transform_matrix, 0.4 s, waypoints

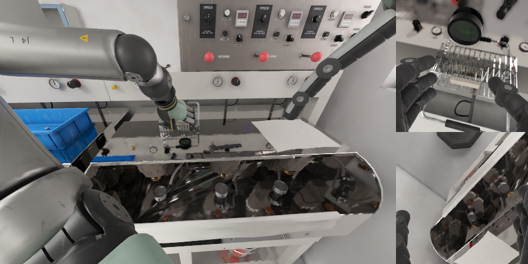R 337 8 284, 0 0 -100, 0 100 0, 126, tips 0 -75 145, 23 74 147, 0 74 147, -23 74 147. L 425 425 85, 52 28 -81, -67 72 -18, 63, tips 0 42 145, 23 -40 147, 0 -39 147, -23 -40 147. Camera 120 62 349, 63 56 -54, 67 -75 0
right matrix: -1.000 -0.001 -0.003 0.337 -0.001 1.000 -0.003 0.008 0.003 -0.003 -1.000 0.284; gripper: 0.126; thumb: 0.000 -0.075 0.145; index: 0.023 0.074 0.147; middle: 0.000 0.074 0.147; ring: -0.023 0.074 0.147
left matrix: -0.533 -0.667 0.521 0.425 -0.633 0.723 0.278 0.425 -0.562 -0.181 -0.807 0.085; gripper: 0.063; thumb: 0.000 0.042 0.145; index: 0.023 -0.040 0.147; middle: 0.000 -0.039 0.147; ring: -0.023 -0.040 0.147

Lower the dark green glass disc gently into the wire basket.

right matrix: -1.000 -0.001 -0.002 0.337 -0.001 1.000 -0.001 0.006 0.002 -0.001 -1.000 0.284
left matrix: -0.600 -0.647 0.471 0.402 -0.645 0.739 0.194 0.399 -0.473 -0.188 -0.861 0.080; gripper: 0.057; thumb: 0.000 0.040 0.145; index: 0.023 -0.037 0.147; middle: 0.000 -0.036 0.147; ring: -0.023 -0.037 0.147
